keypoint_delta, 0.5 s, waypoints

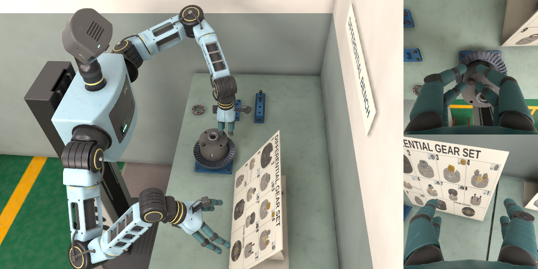R -35 963 506, 71 70 9, 12 0 -99, 112, tips 18 -66 131, 19 65 131, -19 65 132, -19 -66 131. L 7 1079 968, 0 100 0, -15 0 -99, 15, tips 18 17 131, 19 -15 130, -19 -16 131, -19 16 131. Base. Camera 1223, -6 75 66, 100 8 0

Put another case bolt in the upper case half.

R500500500500500496499500505t500500500i500500500m500500500r500500500 L500483508517501495481501504t500503500i500497501m500496500r500503500 B500500500
